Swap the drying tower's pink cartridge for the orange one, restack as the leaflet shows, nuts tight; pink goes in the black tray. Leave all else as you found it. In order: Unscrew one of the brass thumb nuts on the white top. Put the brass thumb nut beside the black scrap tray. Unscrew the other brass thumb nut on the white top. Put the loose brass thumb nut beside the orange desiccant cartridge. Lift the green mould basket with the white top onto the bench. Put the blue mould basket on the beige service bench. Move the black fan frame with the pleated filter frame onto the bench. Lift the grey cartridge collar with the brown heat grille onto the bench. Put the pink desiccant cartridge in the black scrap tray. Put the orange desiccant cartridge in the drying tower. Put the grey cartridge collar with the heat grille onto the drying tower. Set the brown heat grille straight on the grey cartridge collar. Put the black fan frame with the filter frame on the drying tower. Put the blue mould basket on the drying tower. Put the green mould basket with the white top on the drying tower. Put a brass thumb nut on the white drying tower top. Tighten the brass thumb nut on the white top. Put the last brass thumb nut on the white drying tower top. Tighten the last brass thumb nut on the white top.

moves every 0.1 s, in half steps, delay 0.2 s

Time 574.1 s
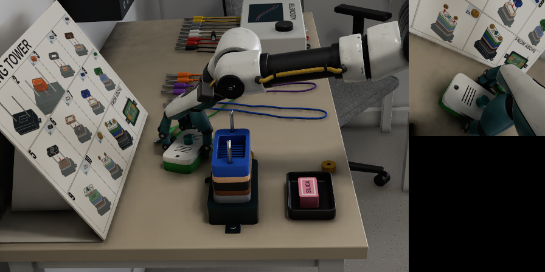C530 R480644489500600500409500541052t515513624i523581626m506581626r490540560l479540554e574578449

R502432498m500489497r499501498l500501499
R503412497
R505400495
R508398490500498500500r500502499l500501499
R511392483500496500500
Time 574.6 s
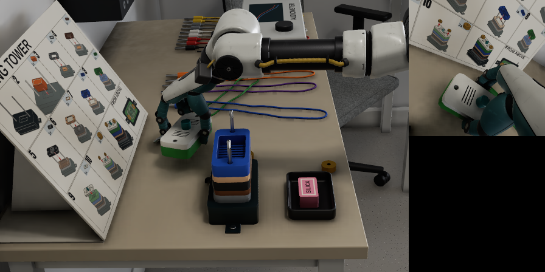C530 R480633489500600500409500541052t515513624i523581626m506581625r490541557l479540552e577581450

R515390474500494500500
R522394459500490500500
R530406440500484498500
R540436422500480498500
R548464408500476500500
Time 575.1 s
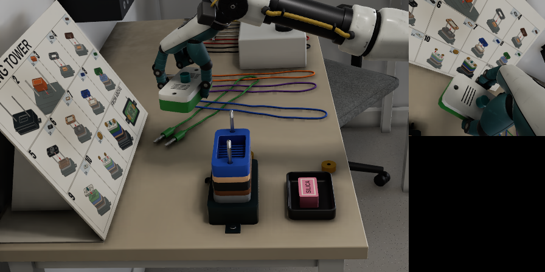C530 R483606483499600500407499536052t515513624i523581626m506581625r490543556l478541551e579583451

R553488396500474500500
R553496396498472498500
R547502406498476498500
R539508426500480498500
R524518452500488498500
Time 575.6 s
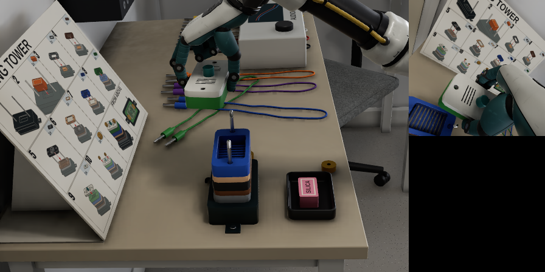C530 R495600461500600500401500516052t515513624i523581626m506581625r490543556l478541551e586593443

R511528477
R504526491
hold
R502500498
Rt500521497
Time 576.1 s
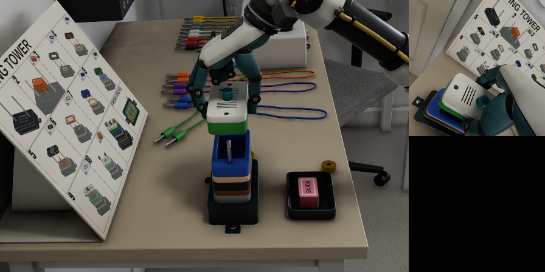C530 R499606453501600500400501509052t515513624i523581626m506581625r490543556l478541551e590597439

hold
R502496498
R502504498
R502512498502498502500
R503514497
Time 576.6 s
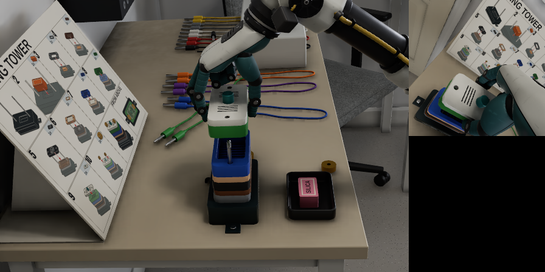C530 R499606453500600500400500509052t515513625i523580626m506581625r490543556l478541551e590597439

R503508497
R503502495
R501498496
R500498498
R498498500
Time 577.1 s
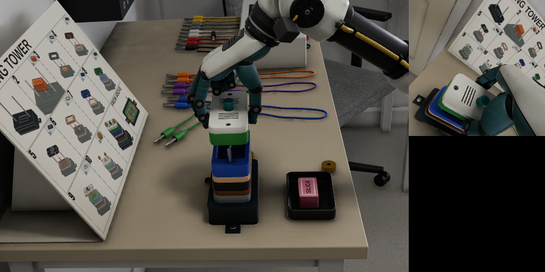C530 R499609453500600501400500509052t515513625i523580626m506581625r490543556l478541551e592598438

R500496502
R505496503
R508496500
R507498496
R503500495
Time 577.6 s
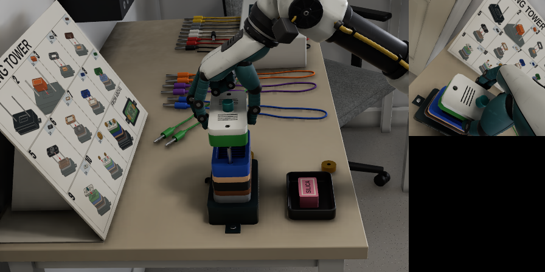C530 R499609453500600501400500509052t515513625i523580626m506580625r490543556l478541551e592598439

R501502496
R500500498
hold
hold
hold
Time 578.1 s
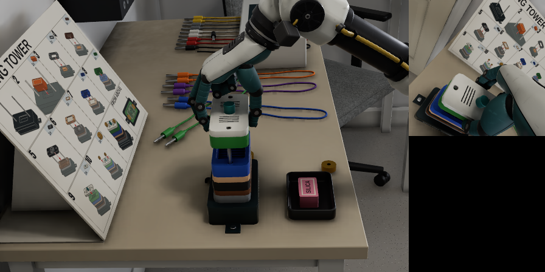C530 R499610453500600501400500509052t515513625i523580626m506580625r490543556l478541551e592599439

R503504495
R503510493
R499510496
R496502501
R501500504
R505496503
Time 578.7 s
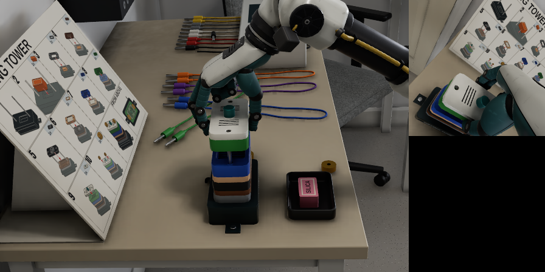C530 R499612452500600501400500509052t515513625i523580626m506580625r490543556l478541551e593599438

R508496500
R507500496
R505506497
R501514496
R502512498
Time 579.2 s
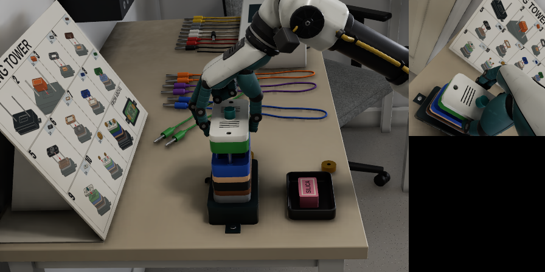C530 R499612453500600501400500509052t515512625i523580626m506580625r490543556l478541551e594599439

hold
R502496498
hold
hold
R500496498
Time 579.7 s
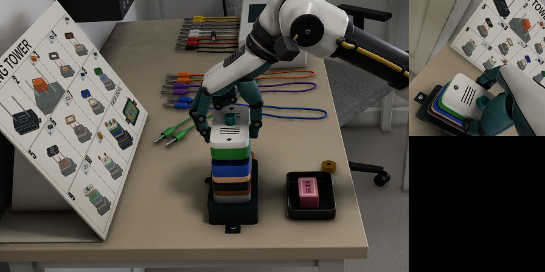C530 R499615453500600501400500509053t515512625i523580626m506580625r490543556l478541551e594600438

R500500498
R500508498
R502516498m500491498
R502512498
R502504498
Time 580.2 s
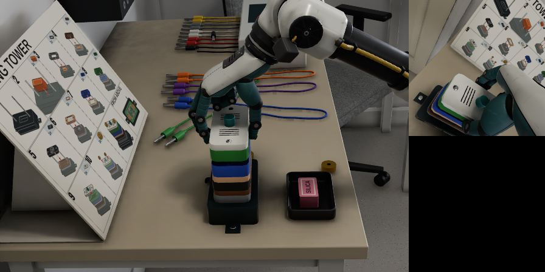C530 R499616453500600501400500509053t515512625i523580626m506580625r490543556l478541551e594600438

hold
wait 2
Rt500511499i500495500m500495500
Rt501500500i500499500m500499500
Rt500498500i500502500m500502500
R502496498t500496500i500504500m500504500
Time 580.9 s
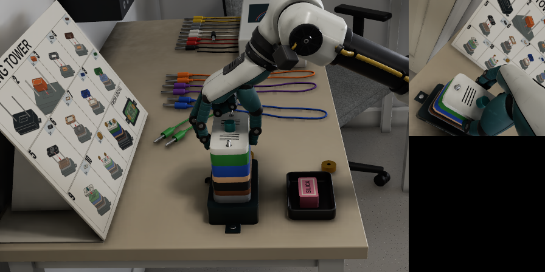C530 R499618453500600501400500509054t515511625i523581626m506581626r490543556l478541551e595600438

Rt500493500i500508500m500508500r500499502l500499501
Rr500497503l500499504
Rt500497500r500498506l500499503
Rm500501500r500499504l501499505
Rl501499504
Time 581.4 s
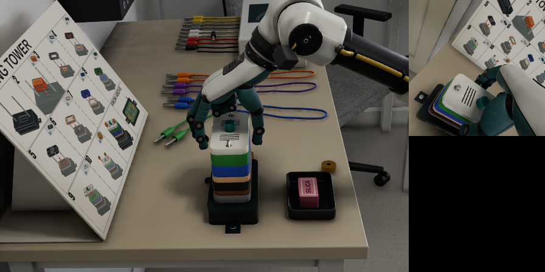C530 R499618453500600501400500509070t515504625i523589626m506589625r490540559l478540554e595600438

Rr500500502l501499504
R502482498r500500502l500500502
R502460498r500500502
R503434505t500511500i500490500m500488500r500500503l500500501
R508418519
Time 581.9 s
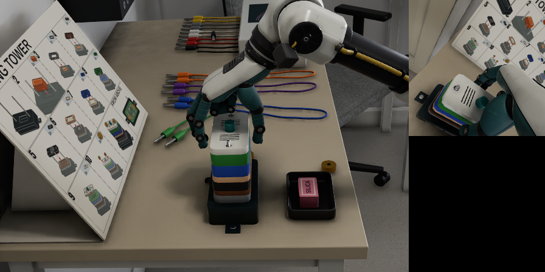C530 R499615453500600501400500509070t515504625i523589626m506589625r490540564l478539559e594600438

R516428546500494498500t500510500i500491500m500489500
R523456579500484498500t500502500i500495500
R529484606500478500500t500502500i500496500
R533498616498476500500t500503500
R529518596498480500500t500502499i500497499m500498499
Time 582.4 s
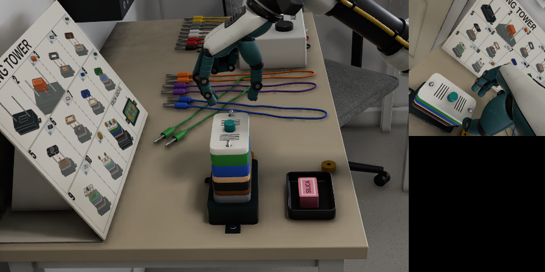C530 R502603464501600501400501502046t515515625i523577626m506575626r490540566l478539560e592596449

R522548565498486500500t500502500i500500499m500500499
R511578530t500501500m500501500
R504592509
R502596500
R502594498
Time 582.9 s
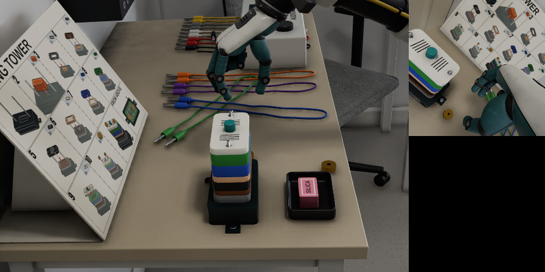C530 R506614482500600499401500490042t515518625i523575625m506575625r490540566l478539560e603591472

R502584498
R502568498
R504542499
R503518497
R502500498
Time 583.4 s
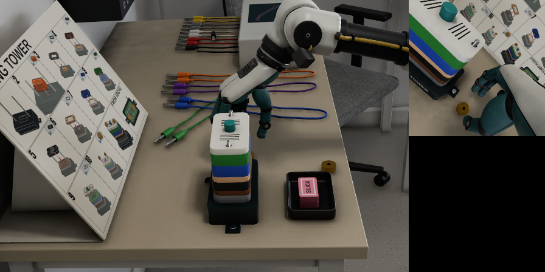C530 R506635482501600499401500490042t515518625i523576625m506576625r490540566l478539560e606597466

hold
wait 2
R503512497
R503530497
R503540497
R502532498
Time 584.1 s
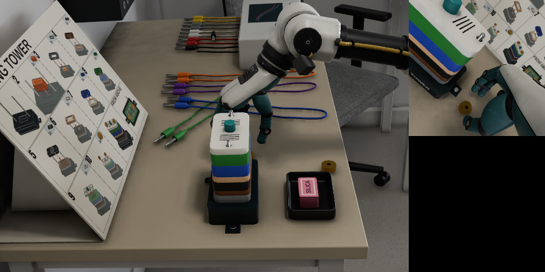C530 R507638482500600500401500490042t515518625i523576625m506576625r490540566l478539560e607598465

R502518498
hold
hold
Rt500506500i500495501m500494500
Rt500512500i500489501m500488500
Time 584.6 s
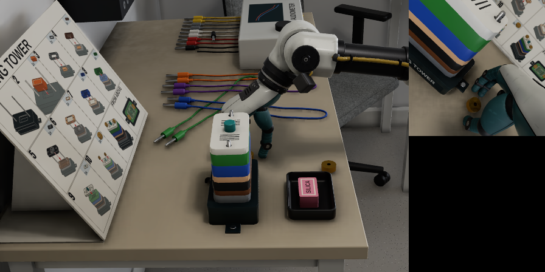C530 R507644482500600500401500490042t515518625i523576625m506576625r490540566l478539560e607598464

Rt500512500i500488500m500488500
Rt500503499i500498499m500498499
Rt500508498i500496499m500497499r500500498l500500499
Rt501513496i499495498m500494497r500500497l501500497
Rt501514496i499493498m500492497r500500497
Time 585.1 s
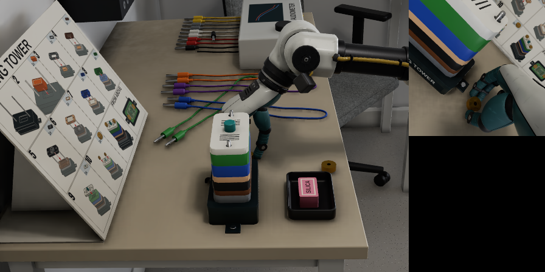C530 R507644482500600500401500490023t515528624i523566625m506566625r490540566l478539560e607598464

Ri499494498r500500497l501501497
Rt501509497i500495499m500494498r500500497
Rr500500497l500500498
Rt501509498r500500497l500500498
Ri499496499l500500498
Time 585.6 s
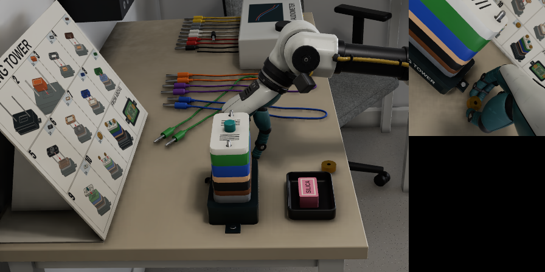C530 R507644482500600500401500490018t515531623i524564625m506565625r490540561l479540556e607598464

R502484498m499495499r500501497l500501498
R502464498
R502436498
R502412498m500495498r499501499l500501498
R502400498
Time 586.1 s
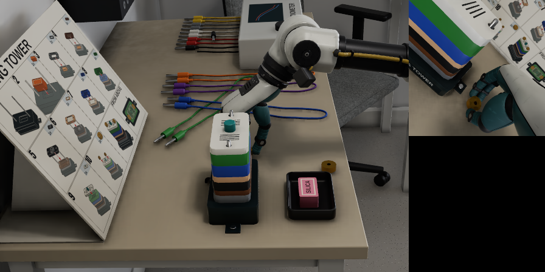C530 R507638482500600500401500490019t515530624i523564625m506564625r490541557l479541552e607598465

R502396500
R502394498r500502499
R502394498
R499404488500488500500
R495422475500466500500
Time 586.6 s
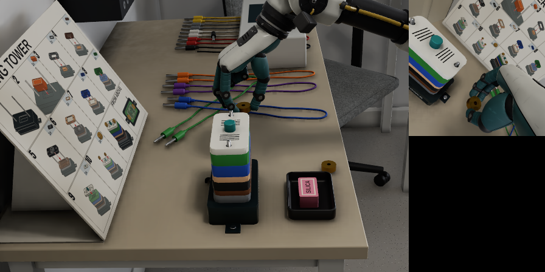C530 R507614482500600500401500490019t515530624i523564625m506564625r490543556l478542551e604592472

R490448461500444500500
R486472454500426500500
R483488448500418500500
R482494447500416500500t500511497
R485496450500424500500t500513496i499495498m500494497
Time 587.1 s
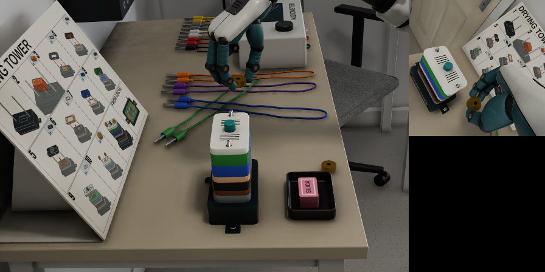C530 R504603474500600500416500446019t515530624i523564625m506564625r490543556l478542551e594585471

R489498459500436500500t501514495i499494498m500493497
R494506473500458500500t501515495
R499518484500478500500t501512497i499495499m500494498
R503520495t500509498i500496499m500495498
R503510497
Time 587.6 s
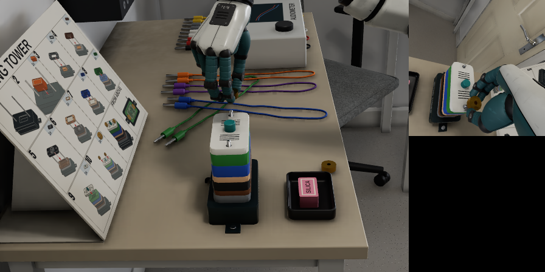C530 R501604465501600500449500414018t515531623i523564625m506564625r490543556l478542551e583579464

hold
Rt501510497i499496499
hold
R502498498
R502500500498500502500
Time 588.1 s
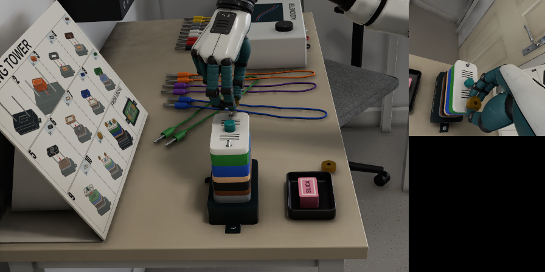C530 R501607465500600500450500414018t515531624i524564625m506565625r490543556l478542551e582580463

R502504500
R502506500
R502508498
R502508498
R502506498
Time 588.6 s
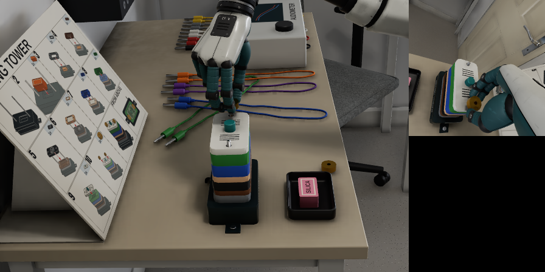C530 R501609465500600499450499414018t515531624i524564625m506565625r490543556l478542551e583580464

R502502498
hold
hold
R502498500502546500500
R502498502502590500500
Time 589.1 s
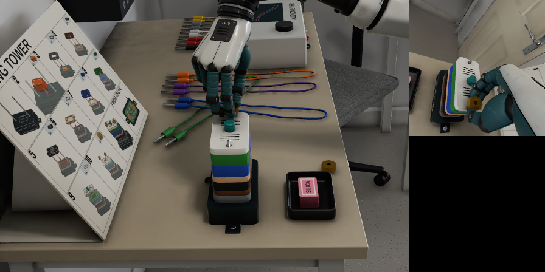C530 R501610465500600499450499414018t515531624i524564625m506564625r490543556l478542551e583580463

R504498501500616500500t501511497i499495499
R504498499500620500500t501512496i499494498m500494498
R502498498500620500500t501513496i499493498m500493498
R502498498500620500500t501514496i499492498
R502496498500620500500
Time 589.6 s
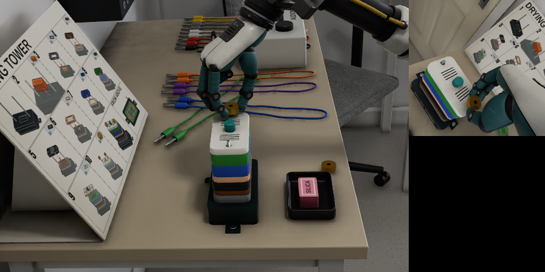C530 R501610465500600499403500475018t515531624i524565625m506564625r490543556l478542551e594592461

R502496498502620500500
R502498498502622500500
R502498500502622498500
R502496500502624498500
R500496500502624498500
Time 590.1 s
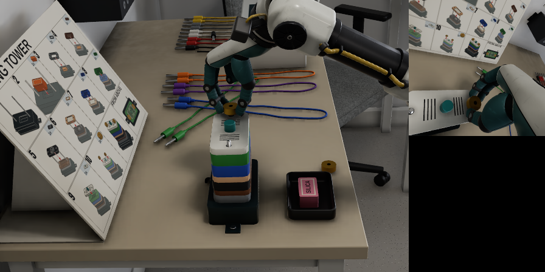C530 R501610465499600498436501577018t515531624i524564625m506564625r490543556l478542551e588596434

R500496500502620500500t501510497i498496499m500495498
R500496500502616500500
R502496500502590500500t501505498i500498499m500498499
R504496499500552500500t500501500i501500500m500501500
R504496499500498500500t501498500i501503500m500502500
